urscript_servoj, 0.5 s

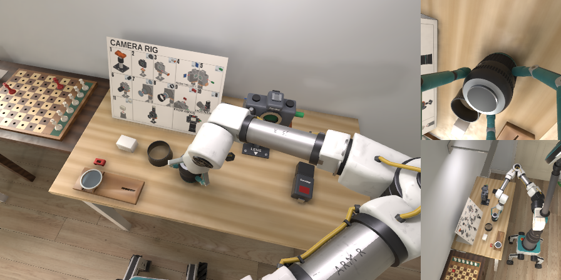R joints 116 57 -116 126 -99 58 90, 473 -117 66, 27 23 -93, -92 34 -18, 73, tips 0 -42 199, 38 22 199, -36 21 200. Torso joints 248. Base. Camera 146 -201 767, 53 4 -85, 11 -99 2
servoj([2.0257, 0.9918, -2.0183, 2.2058, -1.7290, 1.0055, 1.5745])
rq_move(149)
set_thumb([0.000, -0.042, 0.199])
set_index([0.038, 0.022, 0.199])
set_middle([-0.036, 0.021, 0.200])
set_torso([0.248])
set_base([0.000, 0.000, 0.0000])

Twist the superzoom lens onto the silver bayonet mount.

servoj([2.1057, 1.0034, -2.0093, 2.2148, -1.6471, 1.0403, 1.5474])
rq_move(174)
set_thumb([0.000, -0.001, 0.187])
set_index([-0.015, -0.009, 0.178])
set_middle([0.014, -0.009, 0.179])
set_torso([0.243])
